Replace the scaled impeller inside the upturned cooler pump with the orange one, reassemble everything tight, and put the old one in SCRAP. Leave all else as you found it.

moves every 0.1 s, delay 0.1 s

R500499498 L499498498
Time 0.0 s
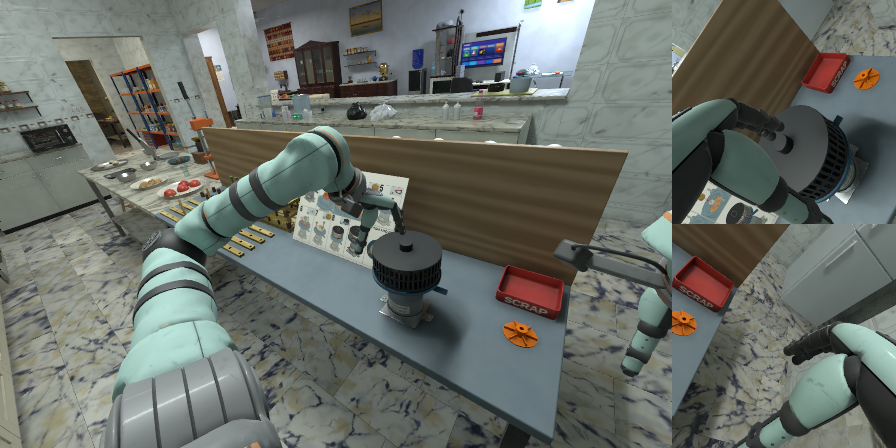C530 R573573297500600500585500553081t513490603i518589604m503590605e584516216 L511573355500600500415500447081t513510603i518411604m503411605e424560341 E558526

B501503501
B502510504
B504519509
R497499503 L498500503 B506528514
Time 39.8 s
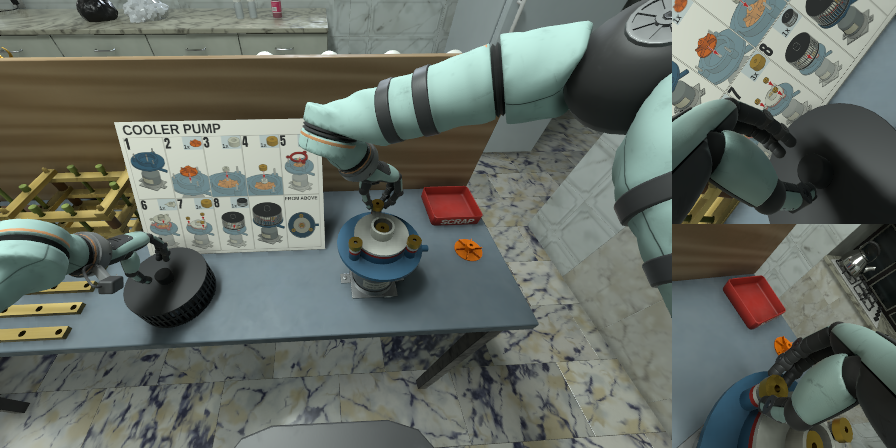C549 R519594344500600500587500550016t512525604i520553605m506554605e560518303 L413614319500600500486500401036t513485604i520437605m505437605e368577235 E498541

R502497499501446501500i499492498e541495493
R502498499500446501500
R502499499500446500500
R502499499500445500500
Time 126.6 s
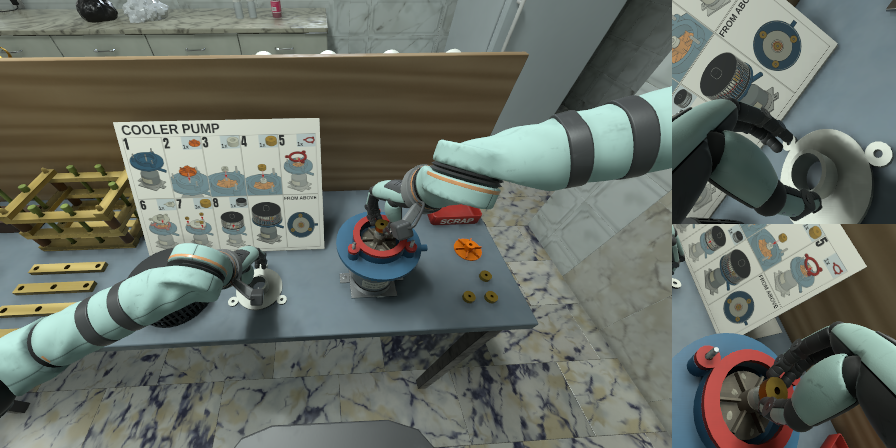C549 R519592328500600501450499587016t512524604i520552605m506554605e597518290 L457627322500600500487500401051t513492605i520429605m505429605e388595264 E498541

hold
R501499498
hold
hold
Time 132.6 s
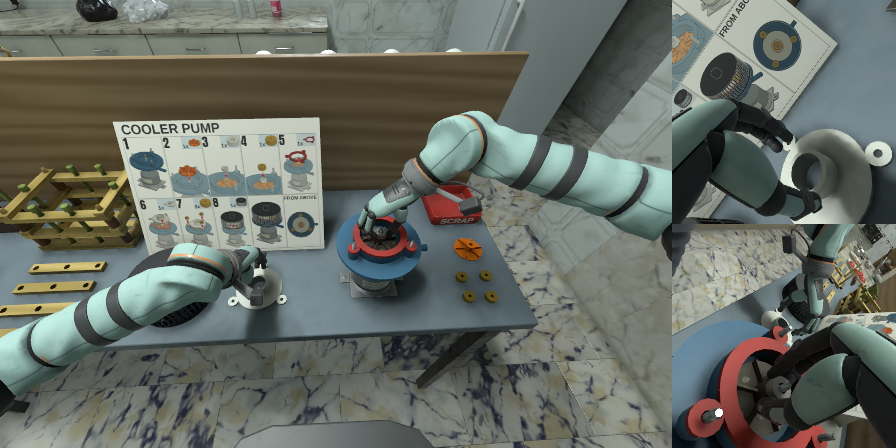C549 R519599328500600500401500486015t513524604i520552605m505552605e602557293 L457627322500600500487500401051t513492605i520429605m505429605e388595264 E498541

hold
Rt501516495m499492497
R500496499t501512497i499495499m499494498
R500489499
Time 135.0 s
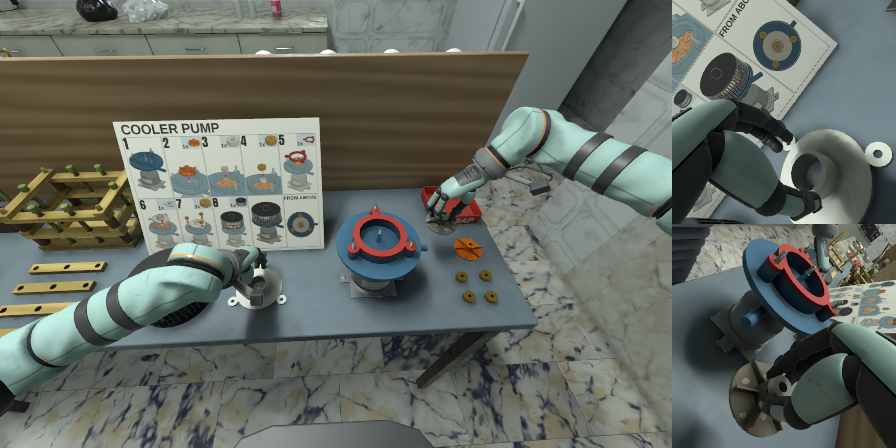C549 R556613346499600500401499486013t514526604i520551605m505552605e609559287 L457627321500600500486500401051t513492605i520429605m505429605e388595264 E498541

R505550501
R503537500
R501524499
R500513499t501513496i498493498m500493497
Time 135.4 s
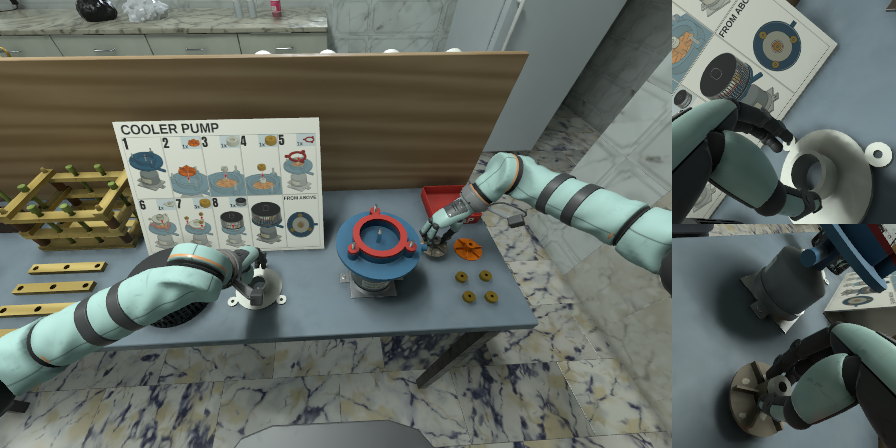C549 R558631347499600500401499486013t514526604i521551605m505552605e606568287 L457627321500600500487500401051t513492605i520429605m505429605e388595264 E498541

R499506498t500504499i499498499m500498499
Rt500499500i500501500m500501500
Rt500499500m500501500
Rt500499500i500502500m500502500
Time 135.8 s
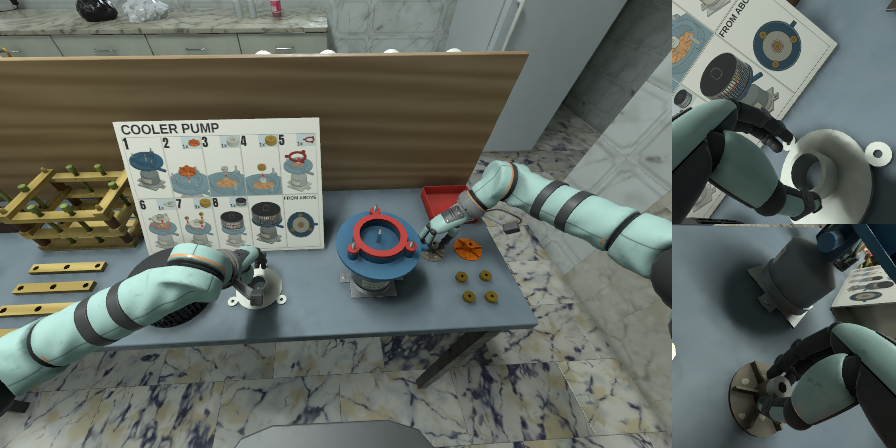C549 R558633347500600500401500486017t513523604i521553605m505554605e606569287 L457627321500600500487500401051t513492605i520429605m505429605e388595264 E498541

Rt500498500i500502500m500502500
R500498499t500495500i500507500m500506500
Rt500494500i500507500
Rt500496500
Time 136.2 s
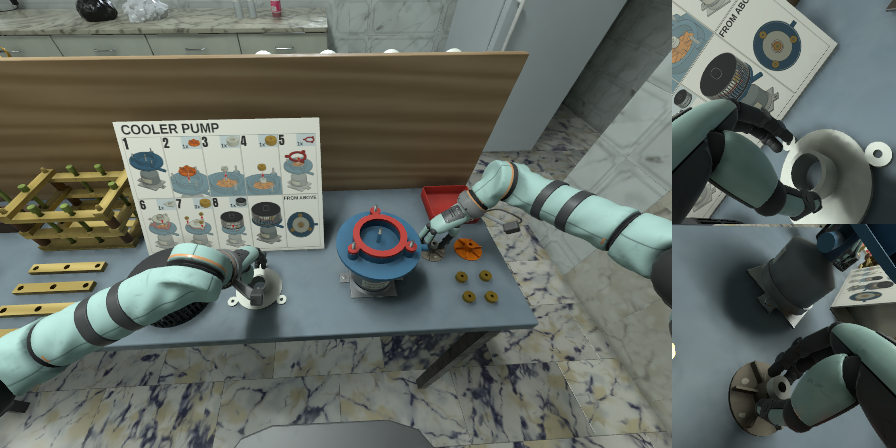C549 R558633347500600500401500486028t513519604i521559605m505559605e606569287 L457627321500600500487500401051t513492605i520429605m505429605e388595264 E498541

hold
R500496499m501501500
R500487499
R505479499
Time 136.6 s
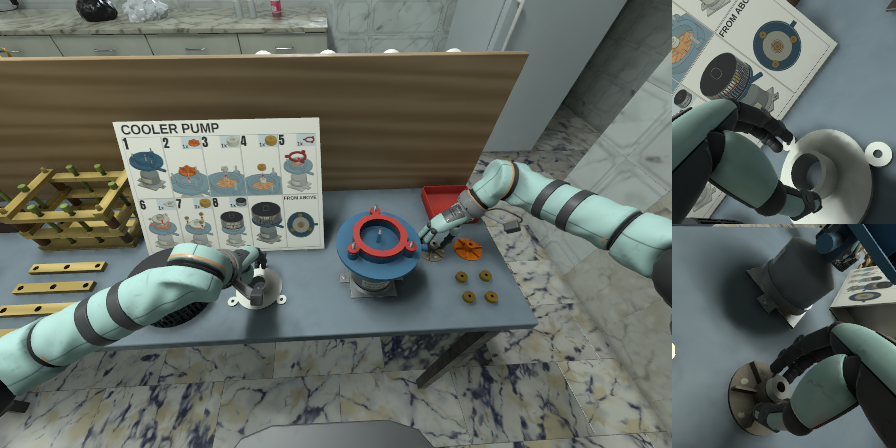C549 R558630347500600500401500486030t513518604i520561605m505560605e606568287 L457627321500600500487500401051t513492605i520429605m505429605e388595264 E498541

R521477498
R537481498
R546490498
R544500498
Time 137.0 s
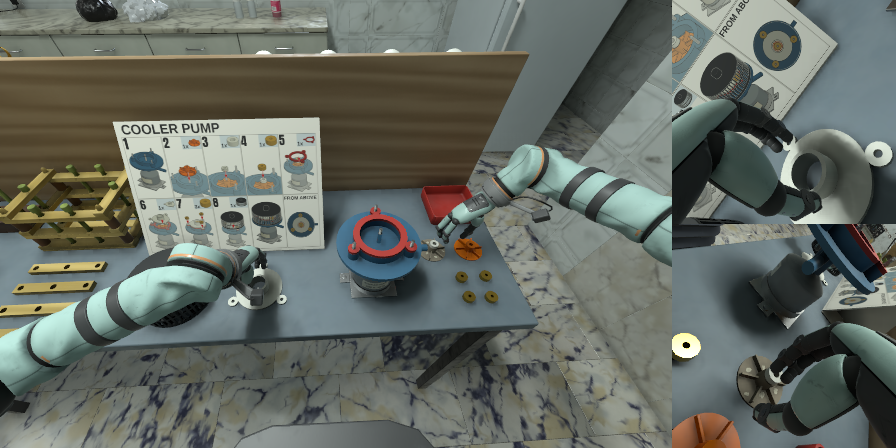C549 R573623347500600501401500486030t513518604i520561605m506561605e611563284 L457627322500600500486500401051t513492605i520429605m505429605e388595264 E498541

R529508499
R512511499
R503507499
hold
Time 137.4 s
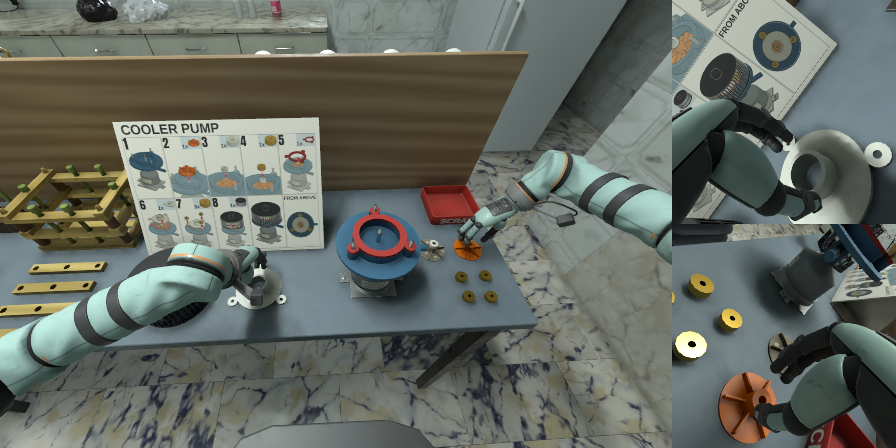C549 R581628347499600500401499486030t513518604i520561605m506561605e611564283 L457627321500600500487500401051t513492605i520429605m505429605e388595264 E498541

hold
hold
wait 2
R498498499
hold
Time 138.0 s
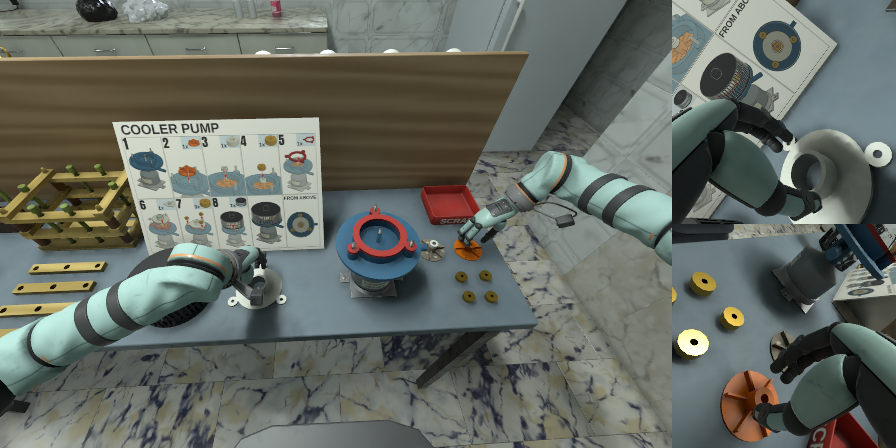C549 R581628347500600500401500486030t513518604i520561605m506561605e611564283 L457627321500600500487500401051t513492605i520429605m505429605e388595264 E498541

hold
R500500501
R500504503
R500507502
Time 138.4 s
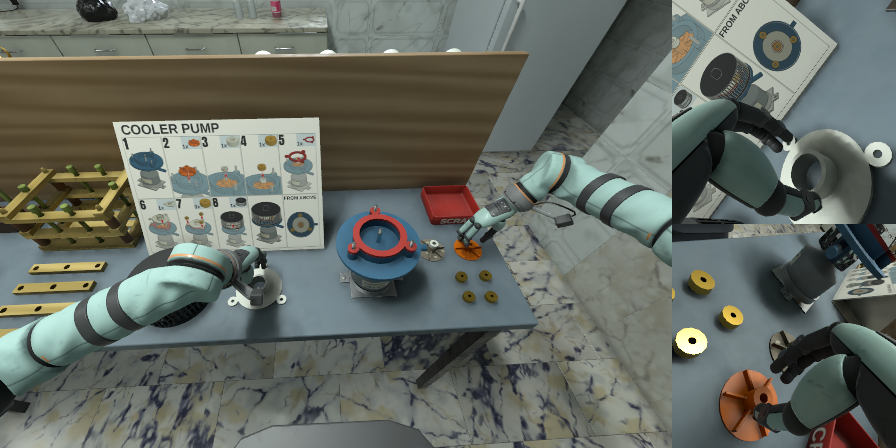C549 R581629348500600500401500486030t513518604i520561605m506561605e610565284 L457627322500600500487500401051t513492605i520429605m505429605e388595264 E498541

R499507500t500502500i499497500m500497500
R499507499500500499500t500508500i499495500m500495500
R499506499t499504500i500495500m500495500
R500503499t499504500i500495500m500495500
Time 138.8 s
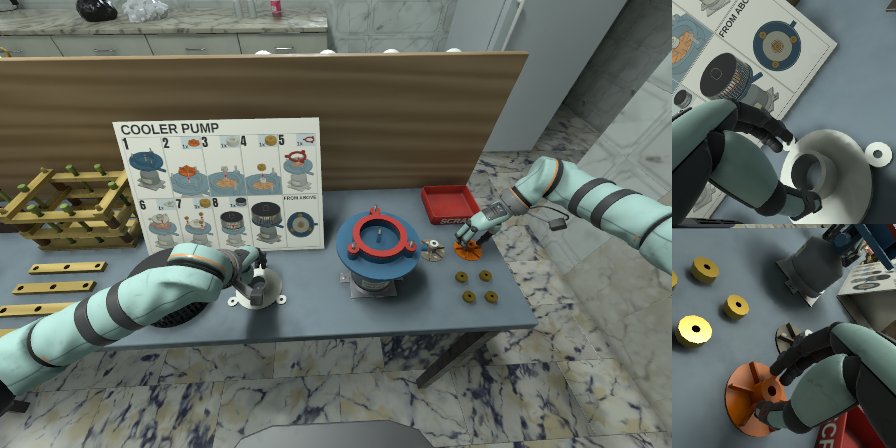C549 R580633348500600500401500486021t513523604i520557605m506557605e609567285 L457627321500600500487500401051t513492605i520429605m505429605e388595264 E498541

Rt500503500i500495500m500495500
hold
Rt500499500i500499500m500499500
Rt501507498i500497498m499497498
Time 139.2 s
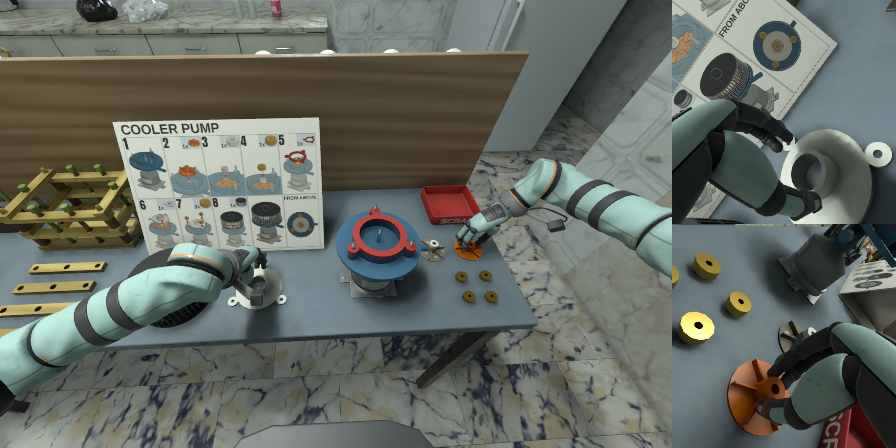C549 R581633348500600500401500486018t513523605i520553606m506553606e609567285 L457627321500600500487500401051t513492605i520429605m505429605e388595264 E498541

Rt501514496i499493498m499494497
Rt502519494i499491497m499492496
hold
R499496498i498490497m500492497
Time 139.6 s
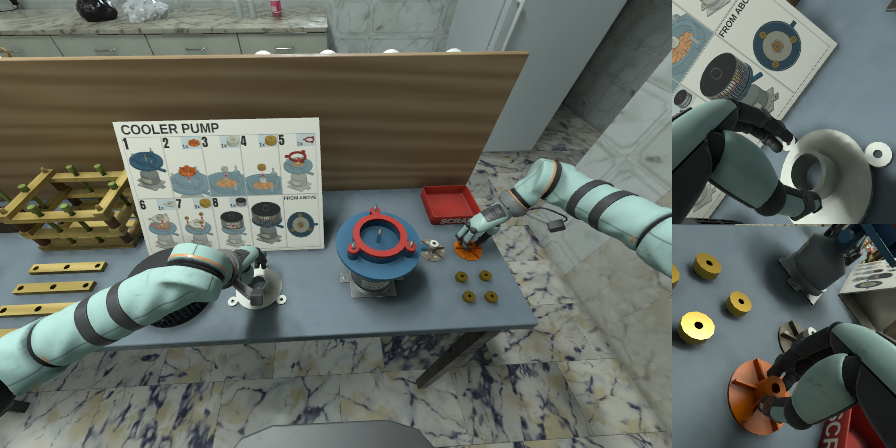C549 R581633348500600500401500486014t513526604i521553605m505551604e609567285 L457627321500600500487500401051t513492605i520429605m505429605e388595264 E498541

R498487498
R495476498
R485462495
R474452491
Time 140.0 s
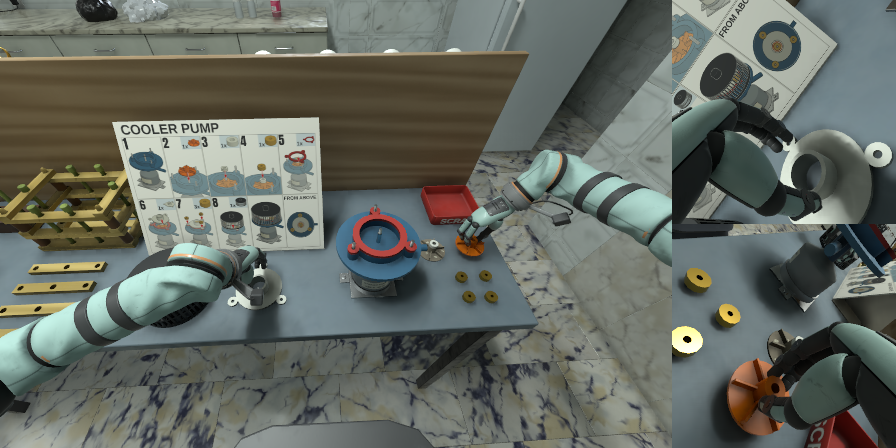C549 R576620347501600500401501486014t513526604i520552605m505551605e611562283 L457627321500600500487500401051t513492605i520429605m505429605e388595264 E498541

R469447489
R466445488
R465446488
R463448487
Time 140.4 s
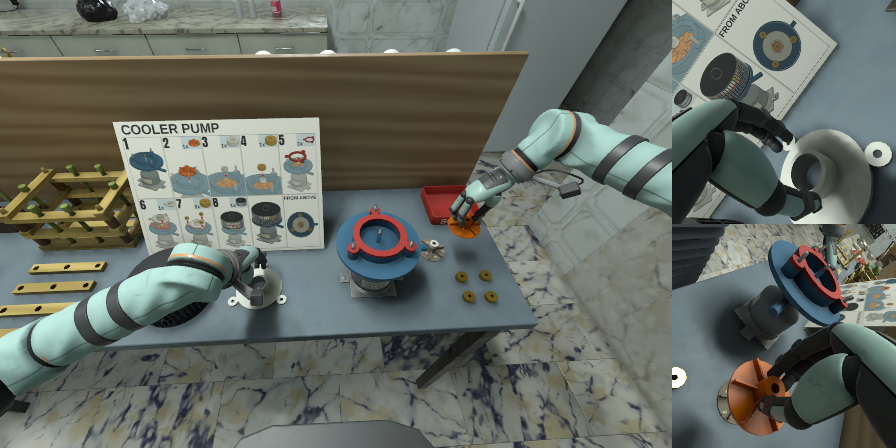C549 R563600343501600501401501486014t513526604i520552605m505551605e614552282 L457627322500600500487500401051t513492605i520429605m505429605e388595264 E498541

R457454486
R451463484
R446476482
R442487480
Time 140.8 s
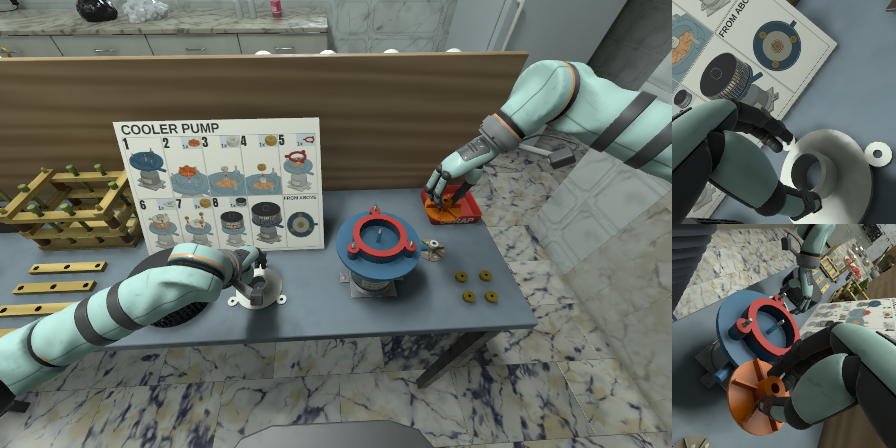C549 R542584336501600500401501486014t513526604i520552605m505551605e610547286 L457627322500600500487500401051t513492605i520429605m505429605e388595264 E498541

R442495481
R447500483
R464508488t501517494m500493497
R483513493
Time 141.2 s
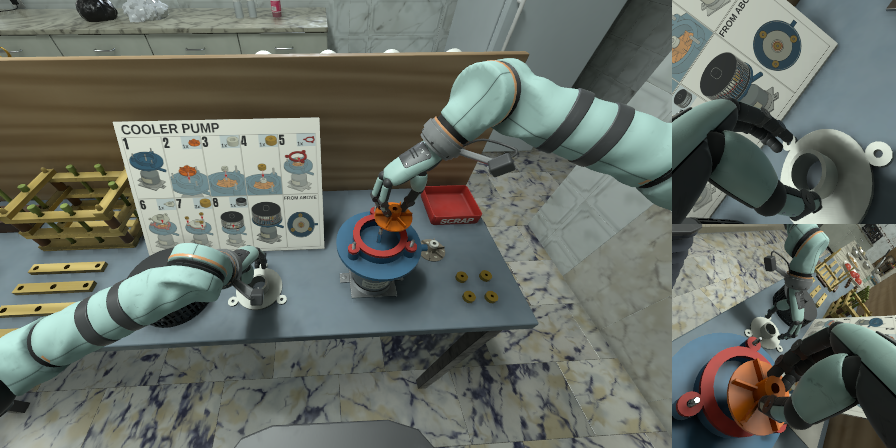C549 R520586329501600500401501486014t513526604i520552605m505551605e602549294 L457627321500600500487500401051t513492605i520429605m505429605e389595264 E498541

R495509496
hold
R500500499500500501500
hold
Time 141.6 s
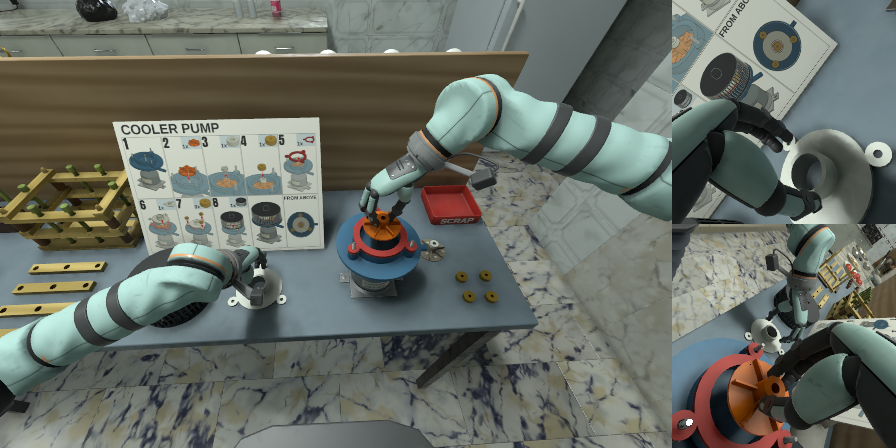C549 R519588329500600500401500486014t512526604i520552605m505551605e601551294 L457627321500600500487500401051t513492605i520429605m505429605e388595264 E498541

hold
R501499500499500501500
R501500500498500501500
R501502499
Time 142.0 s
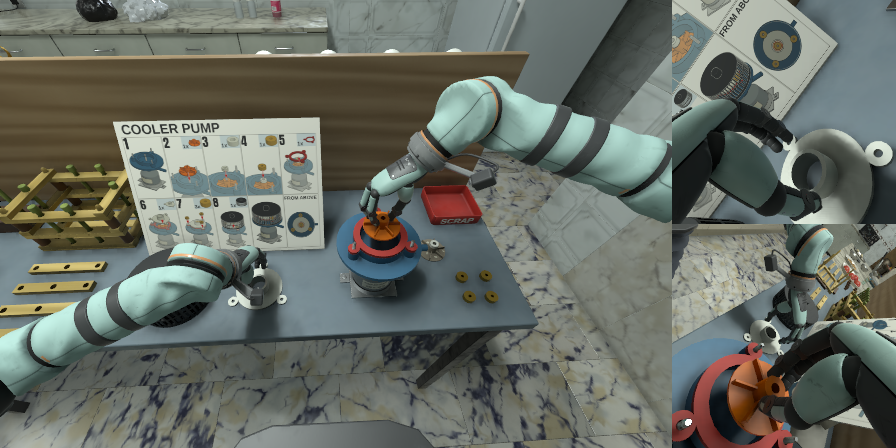C549 R519588329499600498401499486014t512526604i520552605m505551605e601552294 L457627321500600500487500401051t513492605i520429605m505429605e388595264 E498541

R500505499
R500508499
R500510499
R500509499
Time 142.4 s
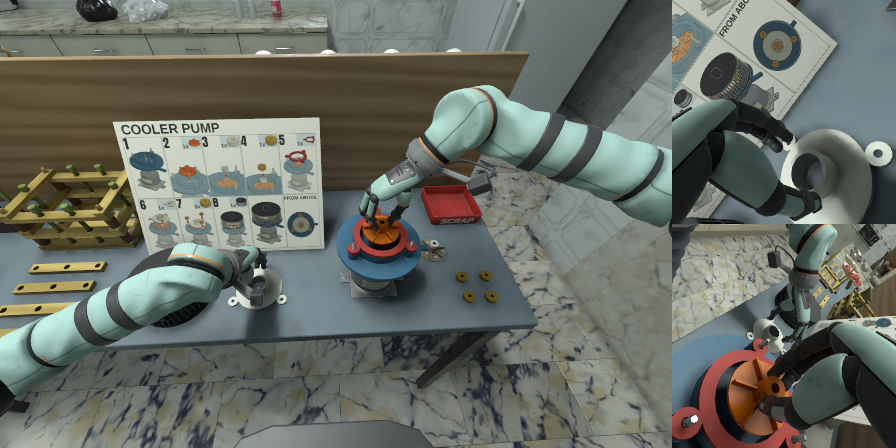C549 R519592329499600498401499486014t512526604i520552605m505551605e601554294 L457627321500600500487500401051t513492605i520429605m505429605e388595264 E498541

R500506499
R500502499
hold
hold
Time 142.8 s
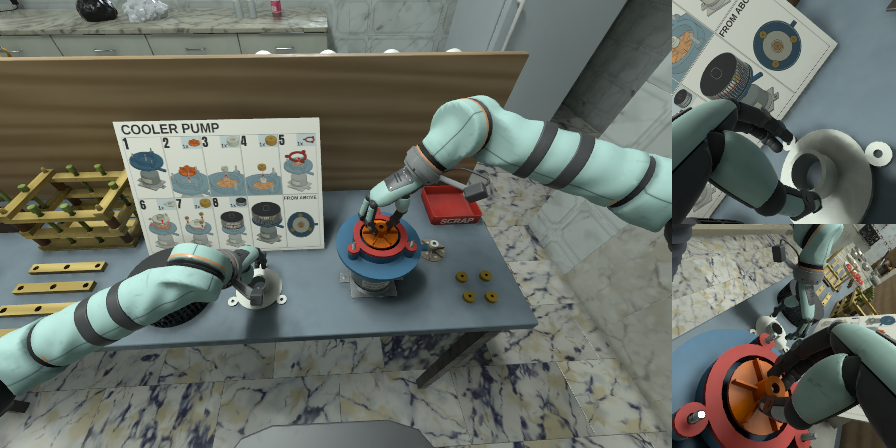C549 R519594329499600498401499486014t512526604i520552605m505551605e601555294 L457627321500600500487500401051t513492605i520429605m505429605e388595264 E498541

R500505498
R500511499
R500511499
R500508499t501513496i499492497m500495498
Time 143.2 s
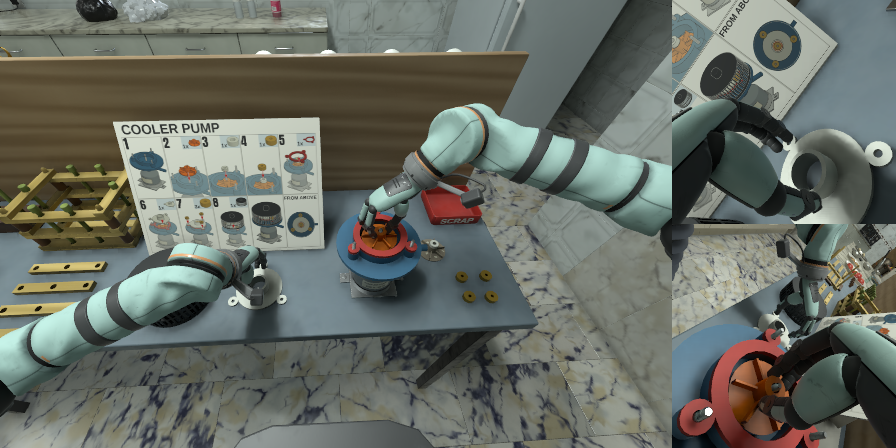C549 R519598329499600498401499486014t512526604i520552605m505551605e601557294 L457627321500600500487500401051t513492605i520429605m505429605e388595264 E498541

R500504499t500504499i500497499m500498499
R500501499t500499500i500501500m500501500
Rt500499500i500502500m500501500
Rt500498500i499502500m500502500
Rt500498500i500502500m500502500
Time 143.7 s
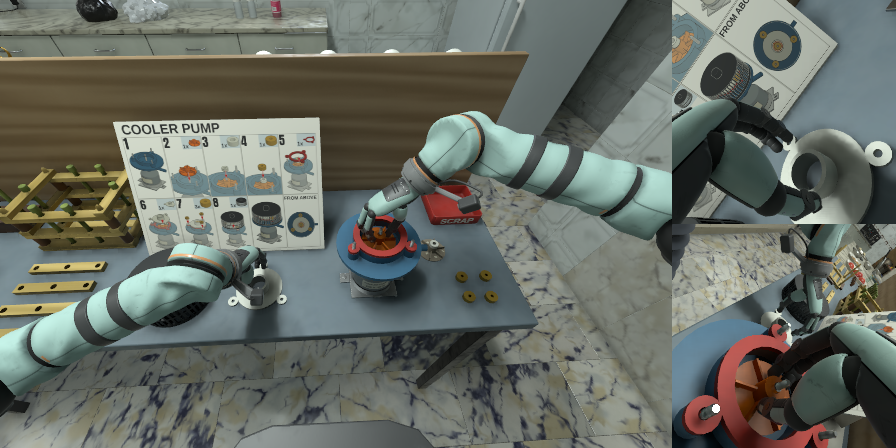C549 R519600329499600498401499486018t512524604i520555605m506553605e601557294 L457627322500600500487500401051t513492605i520429605m505429605e388595264 E498541

Rt500494500i500506500m500507500
Rt500493500m500507500
Rt500492500
Rt501494500
Rt501495501
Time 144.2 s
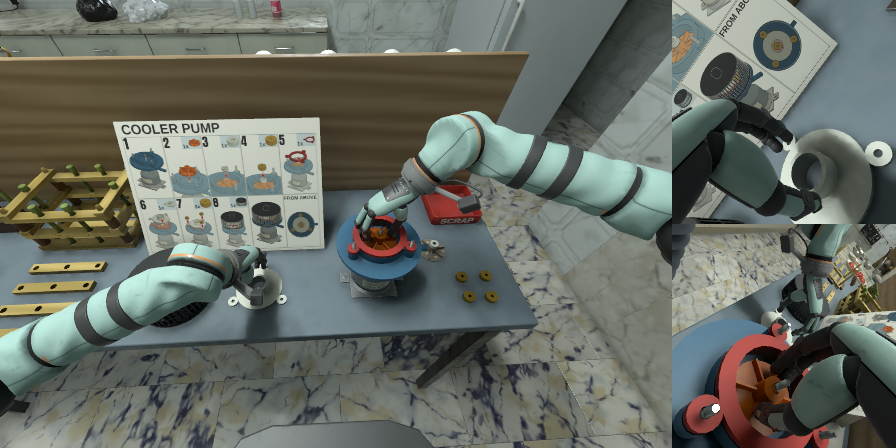C549 R519600329499600498401499486030t512517604i520560605m506560605e601557294 L457627322500600500487500401051t513492605i520429605m505429605e388595264 E498541

hold
Rt500498501
R500500499t500500501
R500495499m500502501
R500485499t500501500
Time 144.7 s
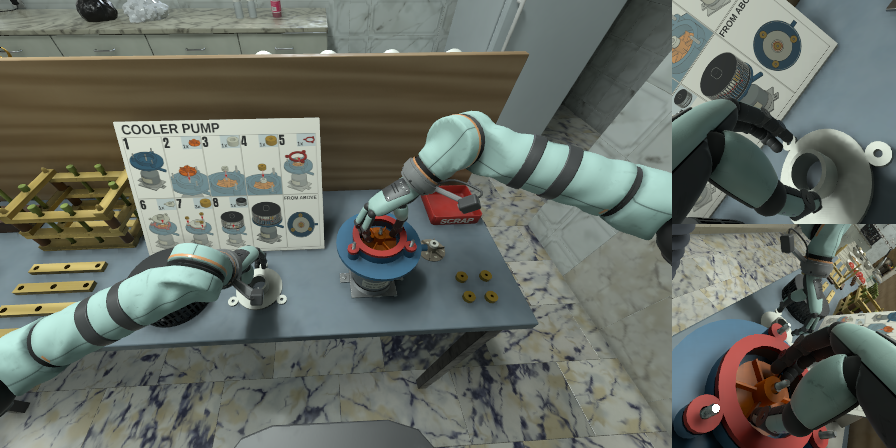C549 R519599329499600498401499486034t513514605i520560605m506561605e601557294 L457627322500600500487500401051t513492605i520429605m505429605e388595264 E498541

R502470500t500503499i500499500m500499500
R505455501t500508499i500497500m500496499
R515453505t500504499i500499500m500498499
R533466515t500506499i500498499m500497499
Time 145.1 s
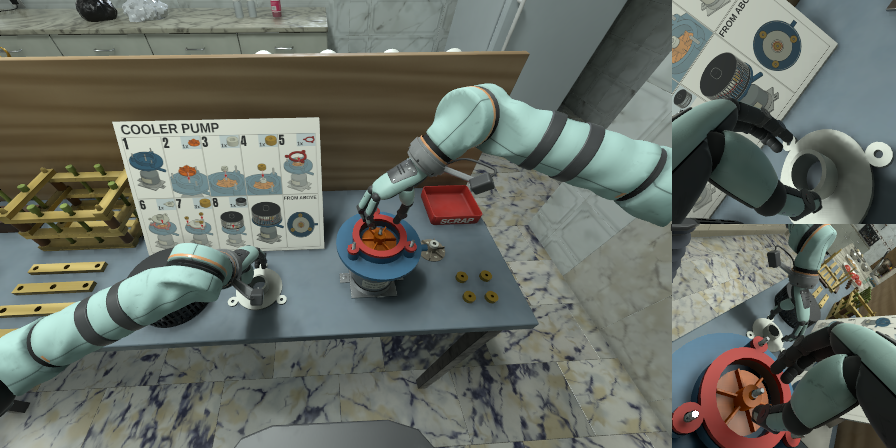C549 R521585330499600498401499486027t513519604i520559605m506559605e603548293 L457627321500600500487500401051t513492605i520429605m505429605e388595264 E498541

R546487521500499500500t500499500i500501500m500501500
R549510523
R543530520501500499500
R533545515
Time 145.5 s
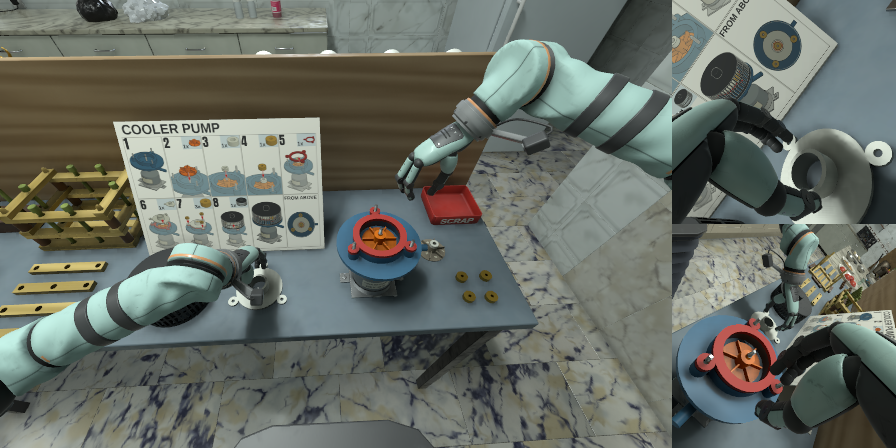C549 R540583339499600498401498485027t513520604i520559605m506559605e608548289 L457627322500600500486500401051t513492605i520429605m505429605e388595264 E498541

R526553511
R522555509
R520555508
R520552508
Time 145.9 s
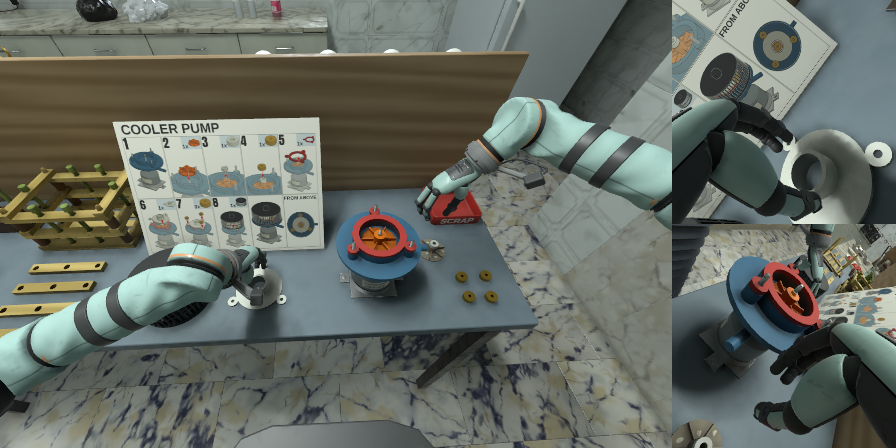C549 R552607345499600499401499485028t513519604i520559605m506560605e608559287 L457627321500600500486500401051t513492605i520429605m505429605e388595264 E498541

R515544506
R508532503
R503518500
R500506499
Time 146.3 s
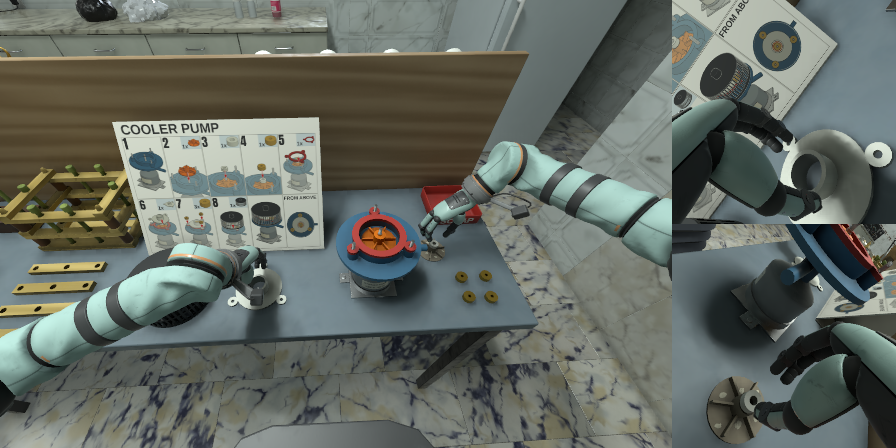C549 R557625347499600499401499485028t513519604i520559605m506560605e606566288 L457627321500600500487500401051t513492605i520429605m505429605e388595264 E498541

hold
hold
R500503499501500500500
R500508499t500502500i500497500m500498500
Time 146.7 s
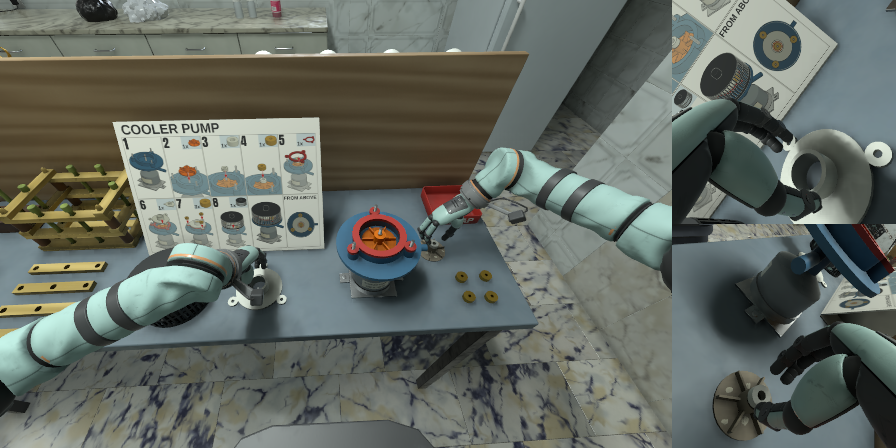C549 R558627347500600500401500486028t513519604i520559605m506560605e606567288 L457627321500600500487500401051t513492605i520429605m505429605e388595264 E498541

R500509499501500499500t500505500i500495500m500496500
R500508499i500495500
R499505499t500504500i500495500m500496500
Rt500503500i500496500m500496500
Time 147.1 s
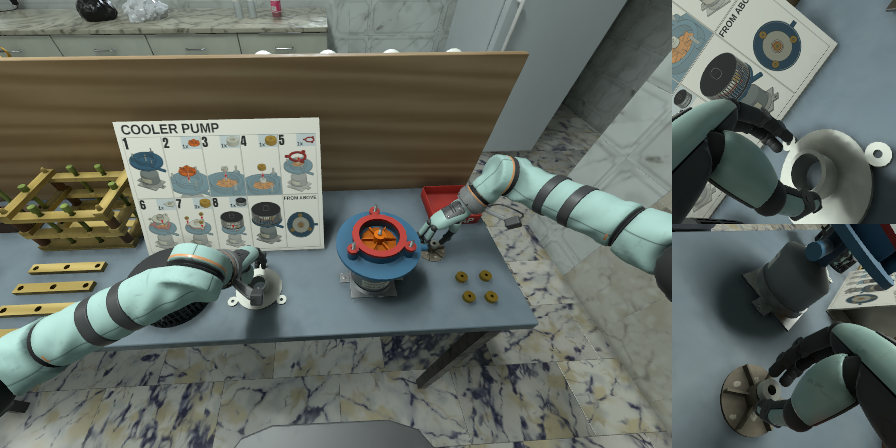C549 R558631347500600500401500485020t513523604i520555605m506556605e605568288 L457627321500600500487500401051t513492605i520429605m505429605e388595264 E498541

Rt500503500m500496500
Rt500501500m499500500
Rt500505499i499497499m500500499
Rt500506498m500499499
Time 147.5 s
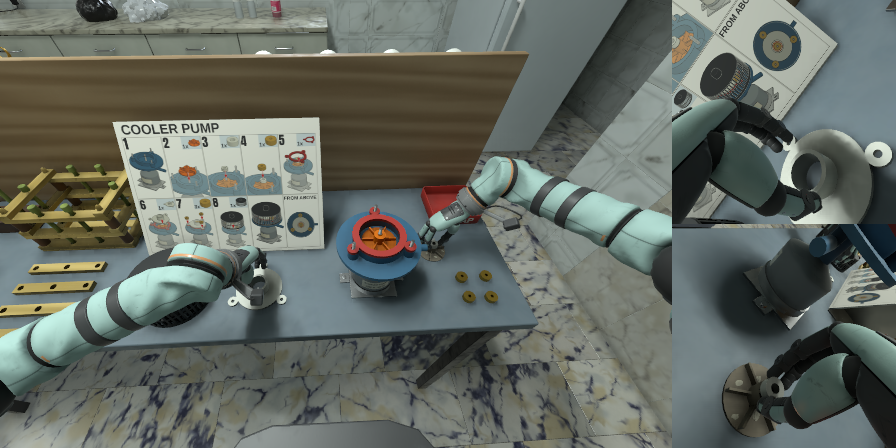C549 R558631347500600500401501485016t513524605i520552606m505553605e605568288 L457627321500600500487500401051t513492605i520429605m505429605e388595264 E498541

R500496499t500508498i499495499m500497499
R499488498t501504499i500497499m500498500
R498477497t501504499i500496499
R493462495t501505499i500496499m500497500
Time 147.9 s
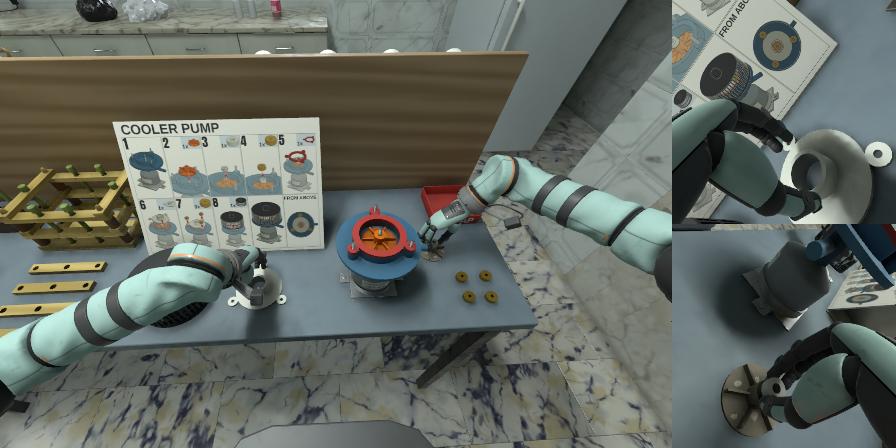C549 R557628347501600500401501486014t513526604i520552605m505553605e607566287 L457627321500600500487500401051t513492605i520429605m505429605e388595264 E498541

R487449493t501506499m500497499
R484443491t501507499i499496499
R481442490t501508498i499495499
R476445487t501509497i499495498m500496498
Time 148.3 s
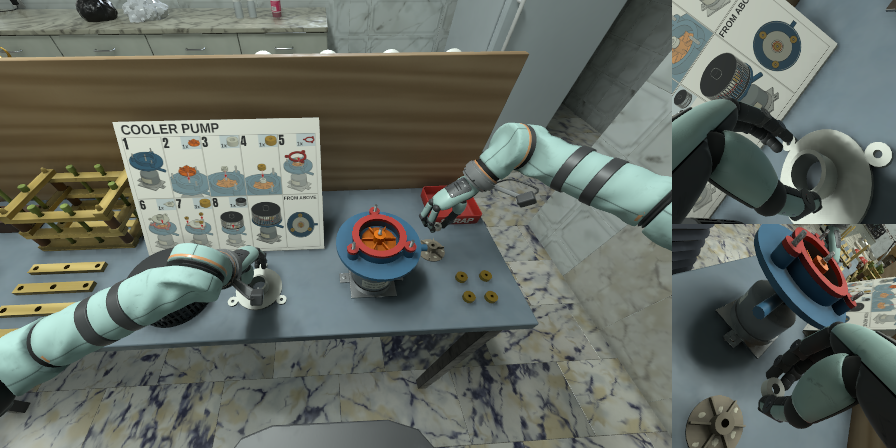C549 R552606344501600501401501486014t513526604i520551605m505552605e609555287 L457627321500600500487500401051t513492605i520429605m505429605e388595264 E498541

R469452484t502510497
R460465480t502511497i499493498m499495498
R451479476
R449491474
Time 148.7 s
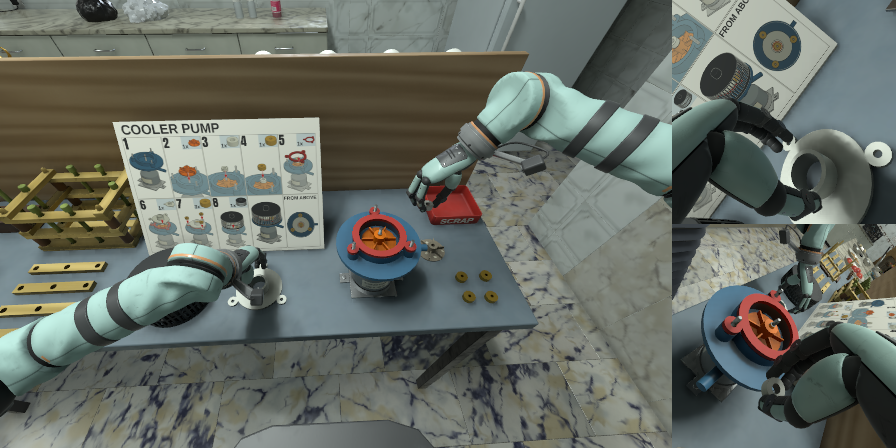C549 R536588337501600501401501486013t513526604i520551605m505552604e606549290 L457627322500600500487500401051t513492605i520429605m505429605e388595264 E498541

R454500476
R469508484
R486513492
R496509497
